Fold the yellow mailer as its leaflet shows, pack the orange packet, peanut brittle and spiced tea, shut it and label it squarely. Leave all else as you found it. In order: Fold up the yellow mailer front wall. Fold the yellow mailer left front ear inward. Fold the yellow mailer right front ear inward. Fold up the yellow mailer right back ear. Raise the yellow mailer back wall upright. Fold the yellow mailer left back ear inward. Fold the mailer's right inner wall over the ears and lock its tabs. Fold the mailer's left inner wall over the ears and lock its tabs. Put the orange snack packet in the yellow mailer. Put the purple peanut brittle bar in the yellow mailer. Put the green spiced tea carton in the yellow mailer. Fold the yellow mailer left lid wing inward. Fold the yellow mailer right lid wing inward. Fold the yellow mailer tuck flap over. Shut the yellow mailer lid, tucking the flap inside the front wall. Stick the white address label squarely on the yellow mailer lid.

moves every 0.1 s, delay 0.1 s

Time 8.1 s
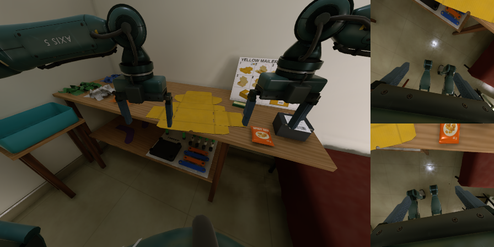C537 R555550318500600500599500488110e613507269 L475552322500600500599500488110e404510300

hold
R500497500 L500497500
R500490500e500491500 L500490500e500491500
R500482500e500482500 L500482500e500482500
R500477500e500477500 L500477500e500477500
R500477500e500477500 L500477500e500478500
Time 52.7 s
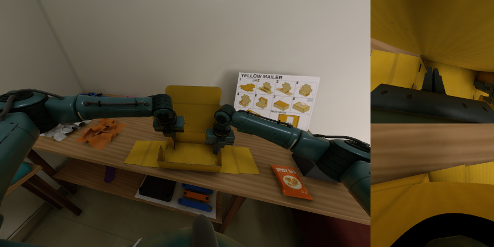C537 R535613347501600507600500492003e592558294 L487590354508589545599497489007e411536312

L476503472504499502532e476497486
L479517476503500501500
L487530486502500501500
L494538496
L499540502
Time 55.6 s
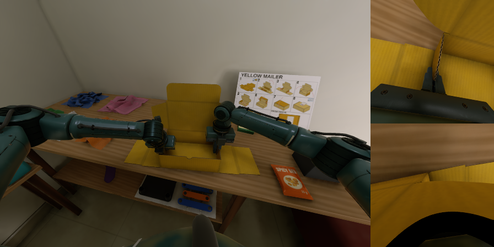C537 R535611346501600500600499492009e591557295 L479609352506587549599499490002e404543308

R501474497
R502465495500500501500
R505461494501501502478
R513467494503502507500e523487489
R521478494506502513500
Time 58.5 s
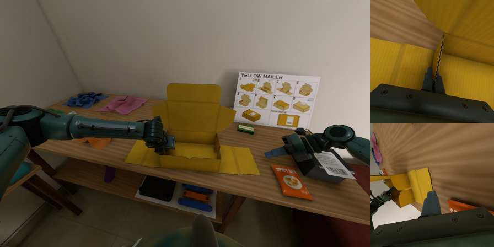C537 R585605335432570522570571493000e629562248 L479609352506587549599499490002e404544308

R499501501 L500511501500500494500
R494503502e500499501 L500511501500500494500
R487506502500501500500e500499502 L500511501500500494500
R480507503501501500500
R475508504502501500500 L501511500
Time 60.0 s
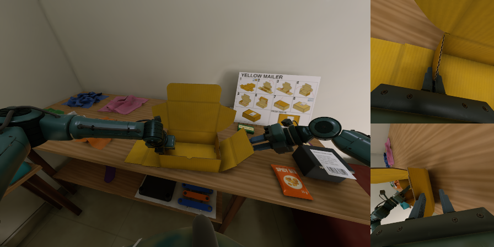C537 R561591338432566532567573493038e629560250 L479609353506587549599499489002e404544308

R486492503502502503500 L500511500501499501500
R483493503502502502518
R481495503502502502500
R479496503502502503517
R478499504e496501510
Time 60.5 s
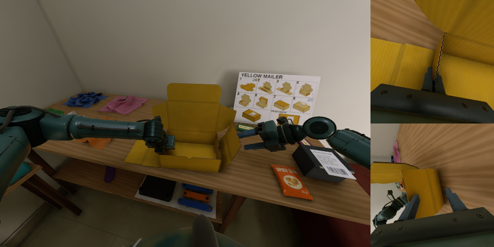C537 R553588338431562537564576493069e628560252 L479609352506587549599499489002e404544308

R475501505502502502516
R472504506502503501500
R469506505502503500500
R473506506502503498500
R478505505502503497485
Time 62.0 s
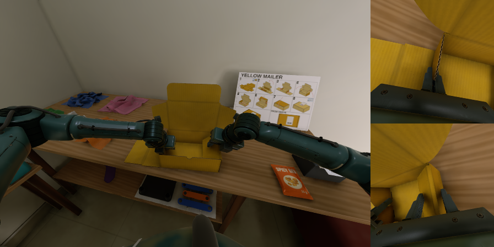C537 R532601345483588545597524490039e608560283 L479609353506587550599499490002e404544308

R504520501497500479500 L500503500
R505517501497500481490 L500499499
R507509500498500488500 L500494499
R508504498499500496485 L500491499
R506501499500500501500 L500493500
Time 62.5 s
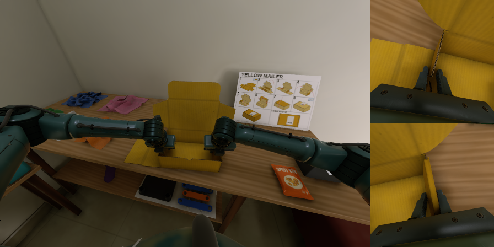C537 R534607344510590541599494489022e598559290 L479608351505587549599500490021e404543308

R503500500501500504491
R501500500501500505500
R500500500500500505497
R499500500500500503500
hold
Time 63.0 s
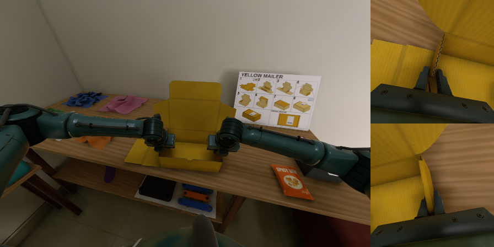C537 R535608344503591542599501489009e601560287 L479606352505587550599500490021e404543307

hold
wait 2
L500500499
R499499499
Re502496500
hold
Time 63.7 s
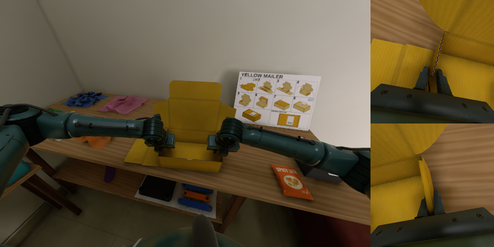C537 R535608344504591542599501489009e602560287 L479606351505587550599500490021e404543307

hold
L501501500
R500504500
R500511500500500499500
R500516499
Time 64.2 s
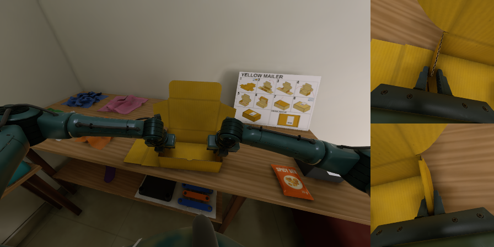C537 R535608344504591542599501489009e602559288 L479607351505587550599500490021e404543308

R500522499
R500524499
R501521499 L500501501
hold
hold
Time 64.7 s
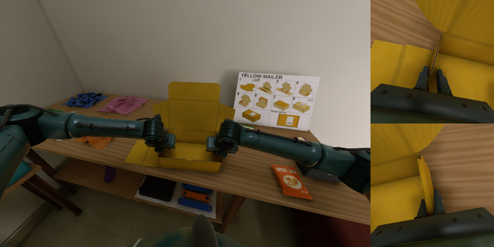C537 R535609345505590544599500489009e601560288 L479607352505586550599500490021e404543308

R501523499
R501524499
R501525499
hold
R501524499
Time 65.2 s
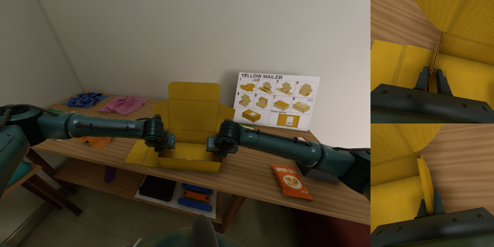C536 R535610345505590543599500489009e601560289 L479606352505586550599500490021e404543308

hold
hold
R501525499
hold
R501526499
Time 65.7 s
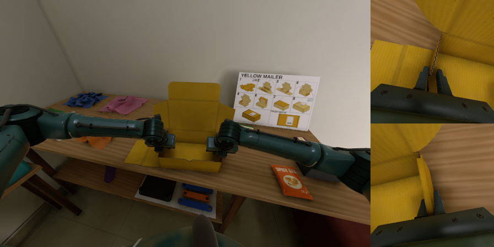C536 R535610345505590543599500489009e601561289 L479606352505586550599500490021e404543308

hold
hold
hold
hold
hold
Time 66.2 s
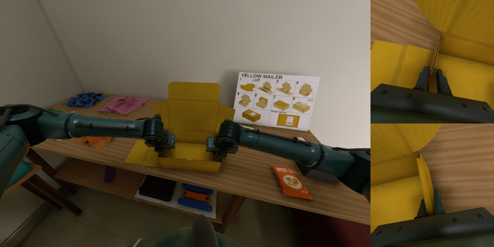C536 R535610345505590543599500489009e601561289 L479606352505586550599500490021e404543308

hold
hold
hold
hold
hold
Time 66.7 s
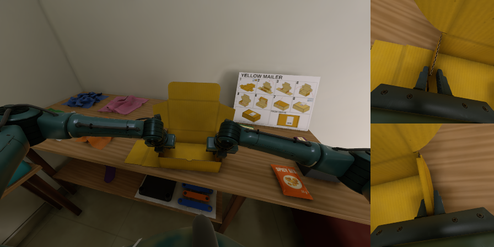C536 R535610345505590543599500489009e601561289 L479606352505586550599500490021e404543308

hold
hold
hold
hold
hold
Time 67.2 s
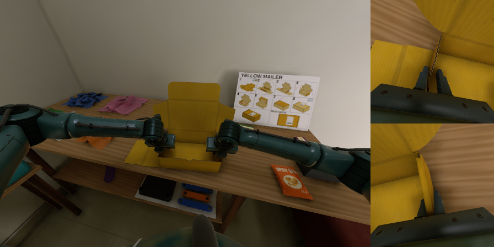C537 R535610345505590543599500489009e601561289 L479606352505586550599500490021e404543308

hold
hold
hold
hold
hold
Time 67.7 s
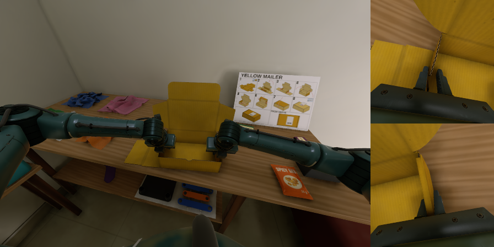C537 R535610344505590542599500489009e601561289 L479606352505586550599500490021e404543308

hold
hold
L499505503
L498509504
L497512504
L498510504e500501500
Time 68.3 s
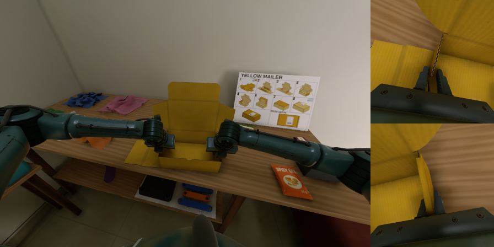C537 R535610344505590542599500489009e601561289 L478608352505586550599500490021e404544308

L498504502e500497500
R501523500500500500495 L499498500
R501521500 L499487499
R501518500 L499475498
R501512500 L498465497500500499500
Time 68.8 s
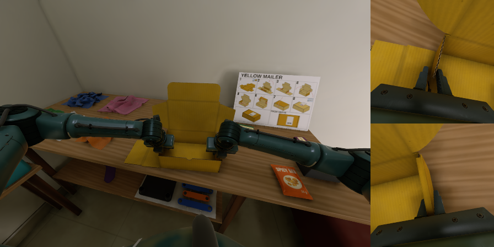C537 R535610344505591542599500489009e601561288 L478606352505587550599500490021e403542308

R501507500 L496460499498501498478
R501504502500501500500 L489466506493503494500
R502501506500502500500 L481477514487506490500
R502500511500505500500 L473490524482508485500
R502500514500506500500 L468497530480510482500
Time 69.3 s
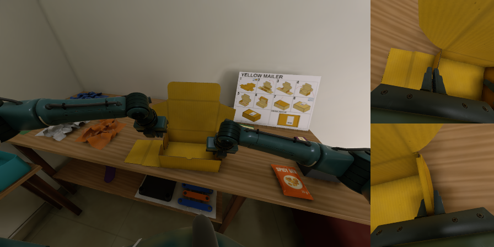C537 R535610345506591542599500487009e600561289 L471588354518591537598487484000e393536299

R502500514500506500500 L463503529481510480500
R502501513500506500500 L460506524484509479500
R501505508 L455511519487506478500
R500508503 L451515515490504479500e498518497
R501509500 L452520511493502481500e501518500
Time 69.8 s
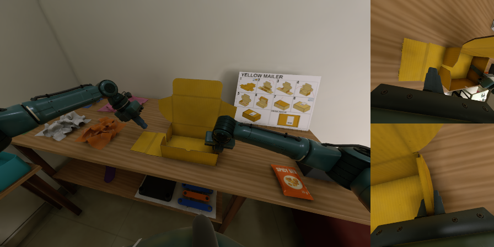C537 R536610351509591541598500478009e597561291 L449590368555583504582446481000e389545296

L457524509495501485500e506518504
L464528507497501490500
L474527506499501495500
L486518504
L495507502500500500500
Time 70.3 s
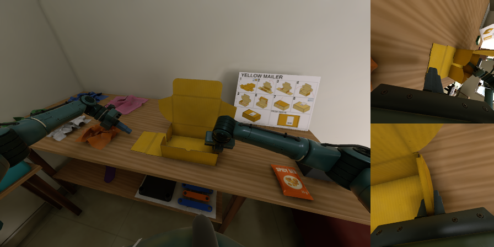C537 R536610351509591541598500478009e597561291 L431602372571570497569429483000e393553299

hold
hold
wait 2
L500501502
hold
L501501502
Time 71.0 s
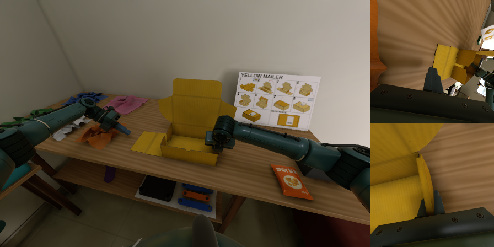C537 R536610351509591541598500478009e597561291 L430603373571570497569429483000e394554300

hold
L500501501
hold
R501509500500500501500
R501509500501501503500
R501509500501501505500
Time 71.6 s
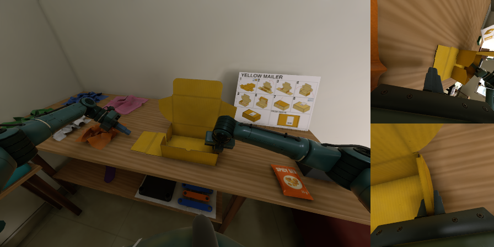C537 R536610351509591541598501478009e597561291 L430603373571570497569429483000e395554300

R501509500502500506500
R501509500502500506500e509503493 L503502500500499500500
R500509500501500506500 L509504498
R500509500501500504500 L516506495501498500500
L522508493501498500500
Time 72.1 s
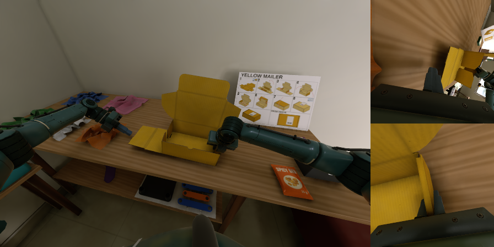C537 R536610351500590543597511478009e601561288 L432604372571570498569429484000e393554299

L524505493501498499500
R499509500500500499500 L524495494502497499500
R499509500500500497500 L520486495502497499500e489491490
R500509500499500496500 L518478497502498499500
R500509500499500496500 L516476498502499499512
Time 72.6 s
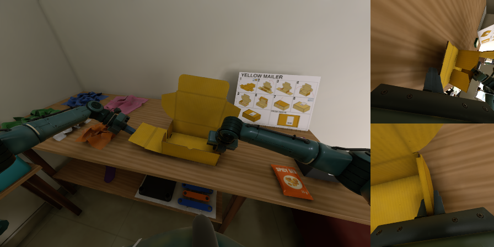C537 R536610351502590543597509478009e601561288 L444602368572569504569429485000e387553293

R500509500499500496500 L515477498501499498500
R500509500499500496500 L514480498500499498526
R500509500499500496500 L512484499501498498500
R500509500499500497500 L511488499501498497523
L511491499501498497500
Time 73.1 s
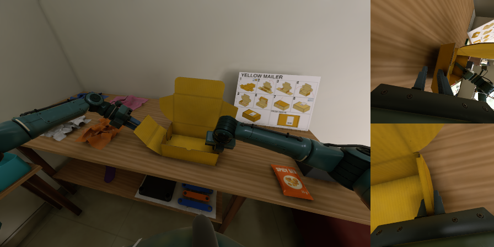C537 R536610351508591542597502478009e598560290 L451590367574567508567428485030e385550292

R501509500500501498500 L513492498501498497518
L516493497501498497500
L519494497501498497517
L520495497501498497500
L522497497501499497518e500497500
